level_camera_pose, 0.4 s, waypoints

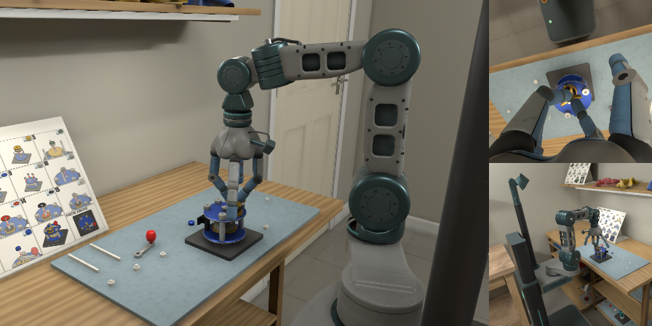R -10 372 871, 0 100 1, -100 0 7, 5, tips 0 -10 157, 97 0 156, 0 14 157, -97 0 156. Base. Camera 507, 1 32 95, 100 -2 0
R497593468500600501400500507005t500500500i500500500m500500500r500500500 B500500500

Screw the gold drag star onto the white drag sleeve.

R496593468500600500449500586000t500522485m500467476
